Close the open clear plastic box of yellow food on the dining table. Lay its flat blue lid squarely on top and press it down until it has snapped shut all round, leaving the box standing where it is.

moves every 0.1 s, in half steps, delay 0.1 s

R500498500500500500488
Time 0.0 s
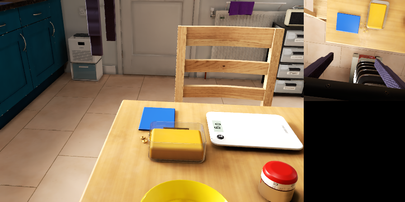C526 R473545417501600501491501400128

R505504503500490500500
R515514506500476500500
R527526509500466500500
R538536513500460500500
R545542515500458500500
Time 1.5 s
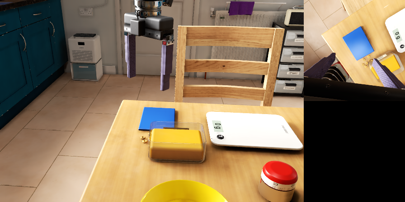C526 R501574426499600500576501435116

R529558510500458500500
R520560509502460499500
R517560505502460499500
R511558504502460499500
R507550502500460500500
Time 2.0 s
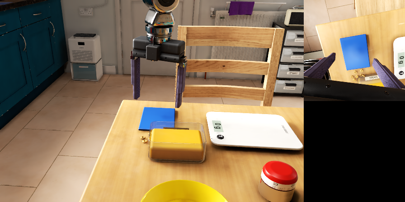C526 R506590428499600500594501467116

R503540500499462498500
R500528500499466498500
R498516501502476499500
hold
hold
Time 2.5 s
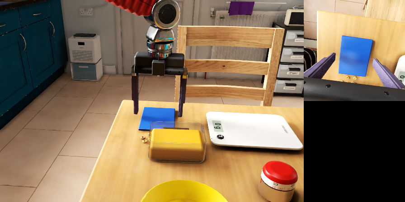C526 R507597428499600500600501491116

R500496500500500500500
hold
hold
hold
hold
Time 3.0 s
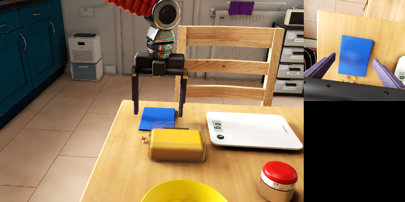C526 R507597428499600500600501491116

hold
R497494500
hold
hold
hold
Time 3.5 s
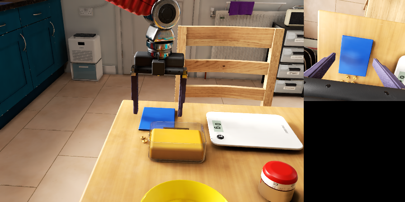C526 R506596428499600500600501491116

R500506500
R502516499499500498500
R502520499
R500518500500500497472
R500512500
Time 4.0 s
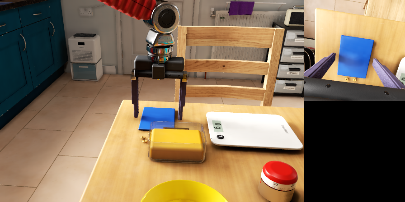C526 R507600428500600500600500491116

R499506498500500500500
hold
hold
hold
hold
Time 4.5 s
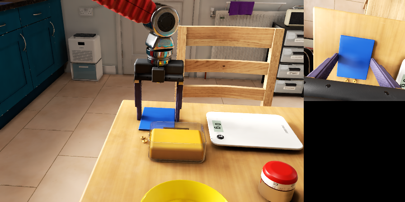C526 R507601428500600500600500491098

hold
hold
hold
R500486500
R500472500500502500500
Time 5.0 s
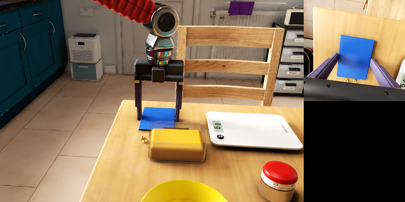C526 R507601428500600500600500491098

R500456500500514500500
R500448500500526500500
R502442499500536500500
R501444494500540500500
R503448488500542500500
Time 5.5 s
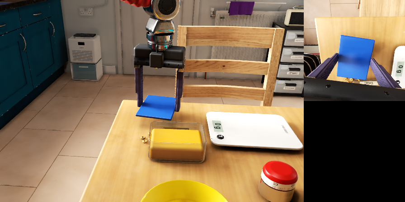C526 R507589428500600500595500468098

R504450479500542500500
R508460468498542501500
R509468460498542501500
R511480453500542500500
R511488450500542500500
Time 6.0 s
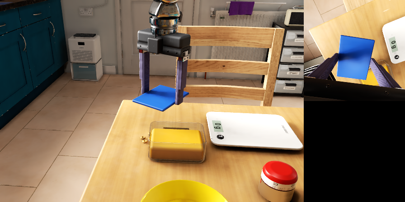C526 R509580419500600500577500436098

R511494450500540500500
R513498449500540500500
R511498447499542498500
R511498447499542498500
R513498449500542500500
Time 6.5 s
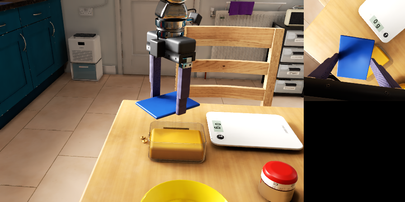C526 R512580406500600500549500413098

R513500449500542500500
R513504449500542500500
R511504450499540498500
R511508456500540500500
R507510464500538500500
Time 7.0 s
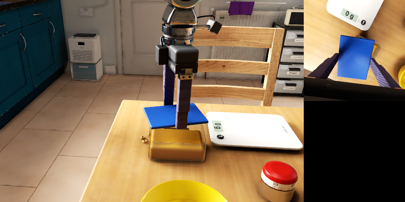C526 R516581394500600500514500401098

R506510472498534501500
R503506482499528498500
R502502493499516498500
R500498497
hold
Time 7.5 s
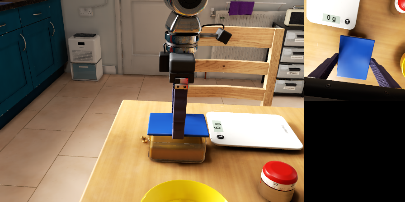C526 R517583390500600499494499400098

hold
R500504500
R497510500501502502500
R497514500
R500512500
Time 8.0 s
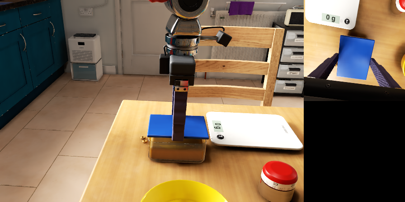C526 R517585390500600500494500400098

R500512500
R498510501
R497508500
R499510498
R499514498
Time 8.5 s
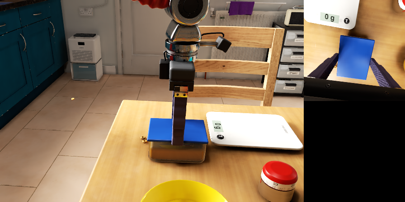C526 R517587390500600501494501400098

R499518498
R497520500
R499522498
hold
hold
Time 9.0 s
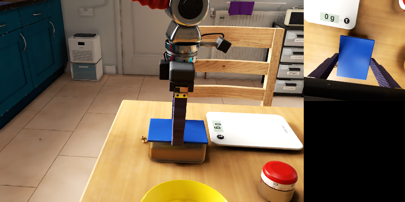C526 R517588390500600501494500400098

hold
R499510498
R499502498497500500518
R499500498
hold
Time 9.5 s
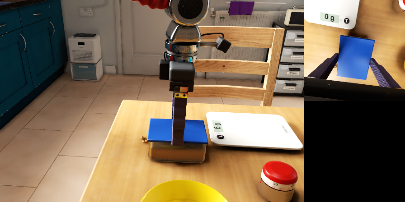C526 R517587390500600500494500400098

hold
hold
hold
R498496501500500500500
hold
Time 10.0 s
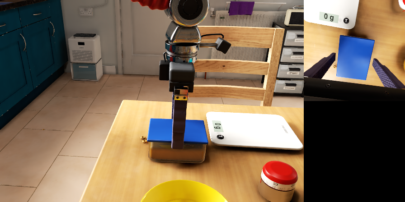C526 R517588390500600500494500400116

R500492500
R500476500
R500454500
R500424500
R500406500
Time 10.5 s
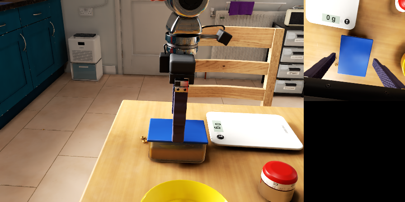C526 R517580390500600500494500400116

R500402500
R499416498
R499436498
R498456501
R498478501
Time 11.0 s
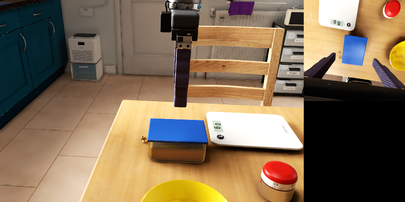C526 R517561390500600500494500400116

hold
hold
hold
R500496500
hold
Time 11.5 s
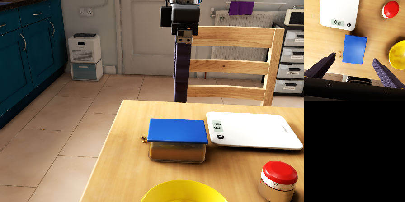C526 R517560390500600500494500400116

hold
hold
hold
hold
hold
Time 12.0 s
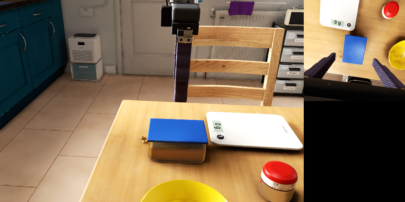C526 R517560390500600500494500400116

hold
hold
hold
hold
hold
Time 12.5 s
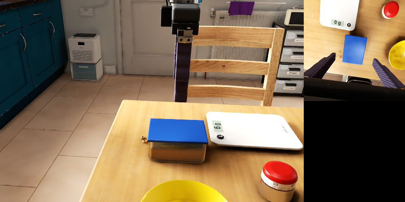C526 R517560390500600500494500400116

done
